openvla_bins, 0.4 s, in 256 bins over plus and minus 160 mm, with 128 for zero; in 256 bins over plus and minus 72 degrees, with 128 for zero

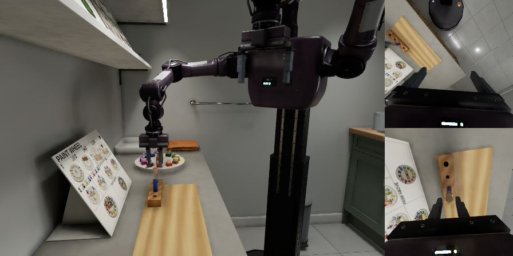R -150 144 943, -1 98 18, 100 0 5, 32. L 182 -128 613, -1 98 18, 78 12 -62, 110. Base. Camera 470, 1 -98 -18

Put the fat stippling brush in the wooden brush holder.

128 168 135 127 128 128 75 128 128 128 128 128 128 255 128 128 128
